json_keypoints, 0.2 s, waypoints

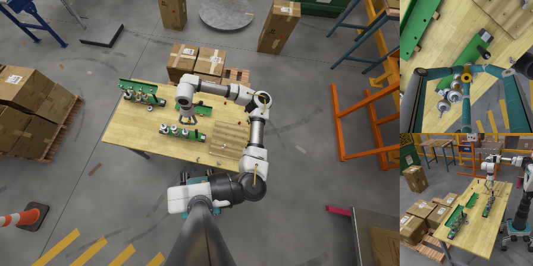R 442 3 214, 1 -1 -100, -98 22 -1, 13, tips 0 -12 198, 11 7 199, -13 8 199. Base. Camera 45 -14 1043, 36 -4 -93, -13 -99 0
{"arm": {"points": [440.9, 3.5, 333.8, 458.3, -0.9, 214.0, 425.8, 6.5, 213.6], "thumb": [0.0, -11.8, 198.5], "index": [10.7, 6.7, 198.8], "middle": [-12.7, 7.6, 198.9]}, "base": [0.0, 0.0, 0.000]}

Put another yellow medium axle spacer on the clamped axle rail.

{"arm": {"points": [418.4, 37.5, 340.0, 428.7, 34.8, 220.0, 409.1, 39.3, 219.9], "thumb": [0.0, -0.7, 194.5], "index": [-5.3, -1.4, 191.9], "middle": [5.2, -2.4, 191.2]}, "base": [0.0, -0.1, 0.000]}
